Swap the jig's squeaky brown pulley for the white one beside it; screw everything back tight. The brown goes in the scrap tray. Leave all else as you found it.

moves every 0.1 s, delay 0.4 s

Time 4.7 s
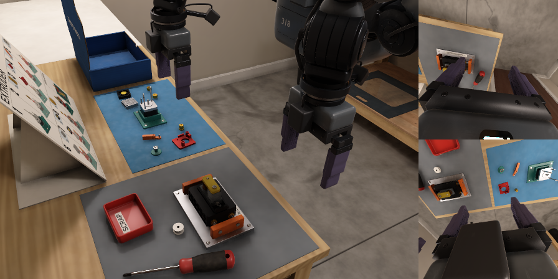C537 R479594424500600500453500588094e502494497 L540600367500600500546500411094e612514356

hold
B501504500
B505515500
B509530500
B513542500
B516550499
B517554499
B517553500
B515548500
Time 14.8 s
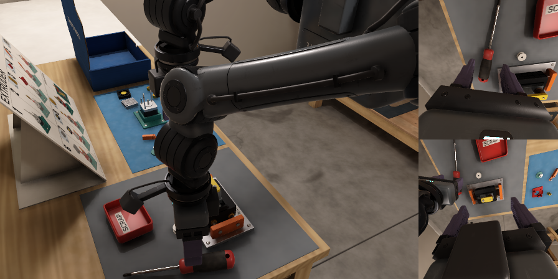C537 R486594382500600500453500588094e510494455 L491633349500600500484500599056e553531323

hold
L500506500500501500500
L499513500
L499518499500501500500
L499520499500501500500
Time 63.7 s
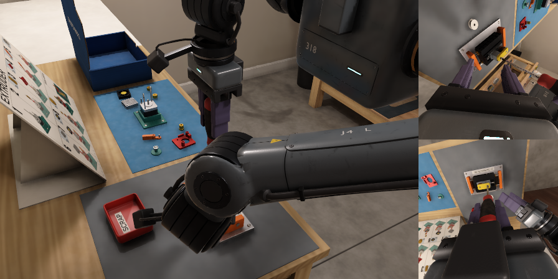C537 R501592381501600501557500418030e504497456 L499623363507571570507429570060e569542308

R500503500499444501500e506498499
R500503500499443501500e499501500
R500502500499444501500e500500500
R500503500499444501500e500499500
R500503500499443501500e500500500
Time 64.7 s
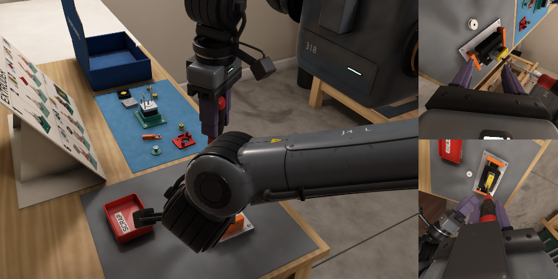C537 R501592381500600501548499588030e512492456 L499622363507571571507429570060e569542308

R500495499
R500494499499498501500
hold
hold
hold
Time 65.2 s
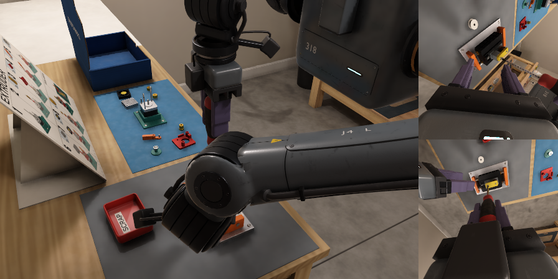C537 R501591381500600501459499591030e515491456 L499623363507571571507429570060e569542308

R498494503500501500500
R495488506500503500500
R490487512500506500500
R485489520500510500500 L500500501499500500500
R479493527500514500500 L499499506495496501500
R475497532500516499500e483498527 L499498511490492501500
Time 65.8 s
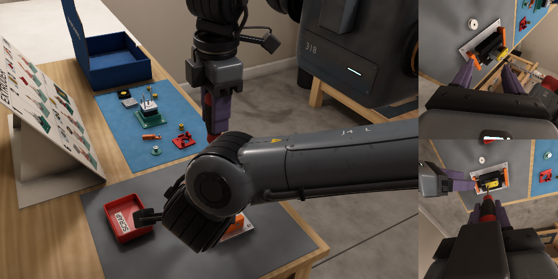C537 R501589382499600500459500591030e516490457 L499622363507571570507429570060e569542308

R474499535501517499500e477502529 L499498515485489500500
R473499536501518500500e474505531 L498497518482487499500
R473499536500518501500e474508532 L499496520481486499500
R473500536501518500500e476509531 L500496520480486498500
R473499535501518500500e478511530 L500497519480486496500
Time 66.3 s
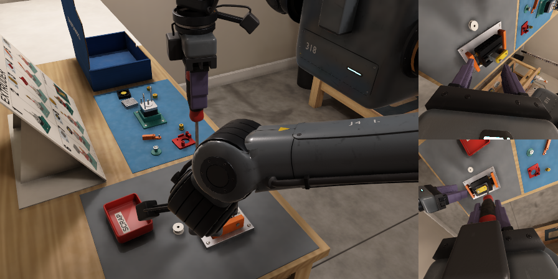C537 R492584393500600499479501598030e511487469 L499622366503576565503435576060e571540308

R473499535500517500500e479513531 L500499519481486495500
R474499535500517500500e482513530 L501504518481485494500
R475500533501516500500e485513527 L502507517482486494500
R479499527501514500500e488513522 L502508514485489495500
R484499521500511500500e492509517 L501507511489491495500
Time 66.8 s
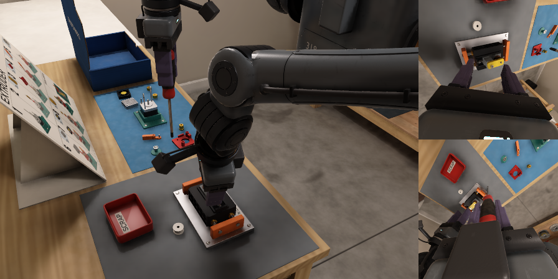C537 R477584413500600500513500599030e497492486 L499620376493594533479467592060e564531314

R491500511500506500500 L501504506494495497500
R497500503
L501501499499500499500
hold
L499500501500500500500
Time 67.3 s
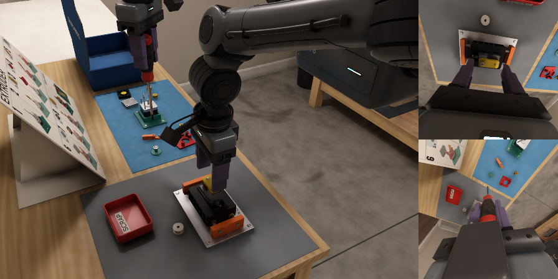C537 R464583430500600500540500591030e489499501 L499624384499600502455498589060e546524333

hold
L500500500
L500503500
L500506499
L500508499499500500500
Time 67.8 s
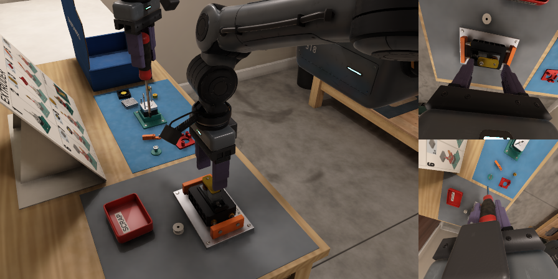C537 R463583430500600500542500591030e489499501 L500624385500600500454500589060e545524335

L500509499
L499509500499500499500
L499507500
hold
hold
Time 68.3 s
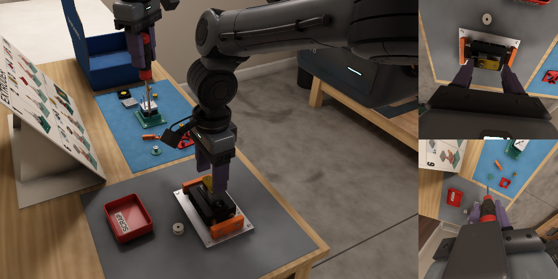C537 R464583430500600500542500591030e489499501 L500626385500600499454501589060e544525335

L500500500500500500460
L500500500500500500460
L500500500500500500460
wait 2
L500500500500500500460
L500500500500500500490
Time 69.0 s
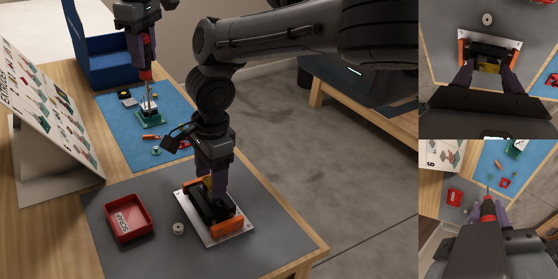C537 R464583430500600500542500591030e489499501 L499629385501600498454502589060e542527336

L500500500500500500490
L500500500500500500490
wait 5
L500499500
L500498500501500501500
L500497500502500501500
hold
L500499500
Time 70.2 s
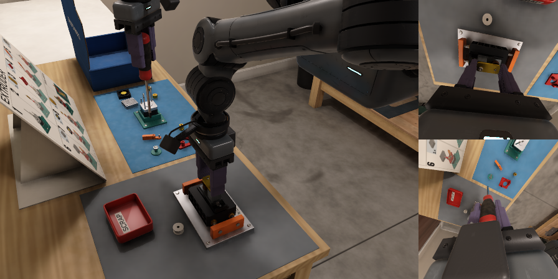C537 R464583430500600500542500591030e489499501 L499629385501600498454502589047e542527336

L500499500
hold
L500499500
L500498500
Le501497501
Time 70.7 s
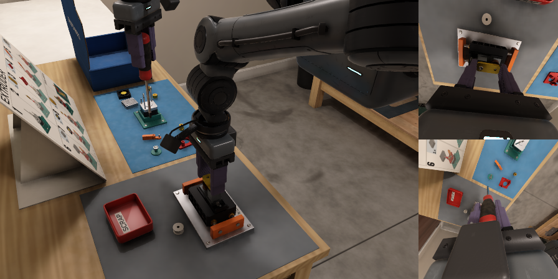C537 R464583430500600500542500591030e489499501 L499628385500600500454500589047e543527334

hold
L500499500
L500498500
L500497500
hold
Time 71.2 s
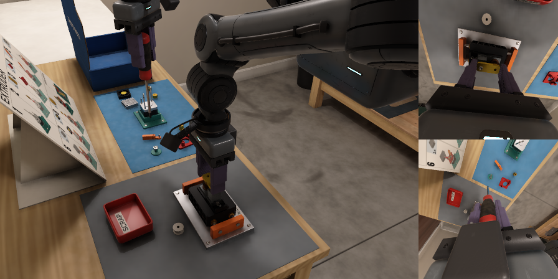C537 R464583430500600500542500591030e489499501 L499628385500600500454500589047e544526334

L499499500
hold
hold
hold
L501500500500508500500
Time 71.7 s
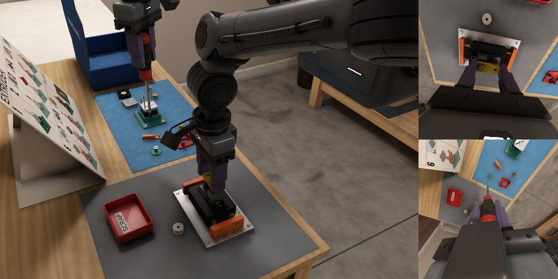C537 R464583430500600500542500591030e489499501 L500627385500600500454500589047e544525334

L502500500500516500500
L503500501500523500500
L504500501500527500500e503492502
L504500501500530500500e503491503
L504499500500531500500e503492503
